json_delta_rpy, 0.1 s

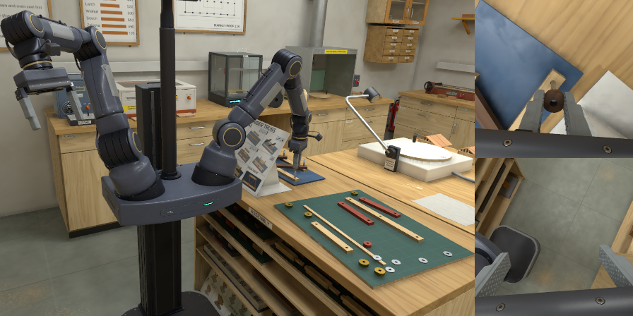R 254 -389 441, 35 20 -91, 50 -86 0, 110. L 4 598 87, 0 0 -100, 51 -86 0, 23. Base. Camera 1236 -487 675, -80 50 -33, 51 86 4

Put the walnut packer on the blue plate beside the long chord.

{"left": {"position": {"x": 0.1, "y": 0.3, "z": -3.5}, "grip": 0.12}}
